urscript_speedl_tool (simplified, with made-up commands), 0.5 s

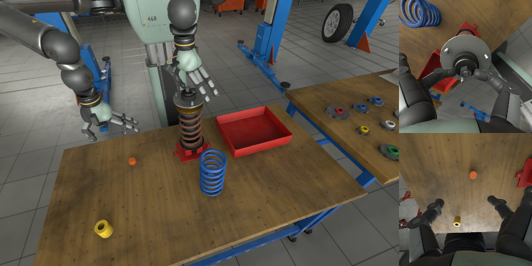R -342 481 466, -1 100 0, 95 1 31, 86, tips 0 -53 145, 23 103 129, 0 51 147, -23 103 129. L -45 352 556, 1 100 1, -79 0 62, 30, tips 0 24 129, 23 -102 129, 0 -23 130, -23 -102 129. Base. Camera 686, -1 72 70, 100 2 0

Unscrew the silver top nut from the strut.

right: speedl(in_tool([0.000, 0.000, 0.000, 0.00, 0.00, 0.00]), a=5)
right: rq_move(78)
right: set_thumb([0.000, 0.000, 0.000])
right: set_index([0.000, 0.000, 0.000])
right: set_middle([0.000, 0.000, 0.000])
right: set_ring([0.000, 0.000, 0.000])
left: speedl(in_tool([0.000, 0.000, -0.001, 0.00, 0.01, 0.15]), a=5)
left: rq_move(212)
left: set_thumb([0.000, -0.010, 0.000])
left: set_index([0.000, 0.000, 0.000])
left: set_middle([0.000, 0.008, 0.000])
left: set_ring([0.000, 0.000, 0.000])
set_base([0.000, 0.000, 0.000])
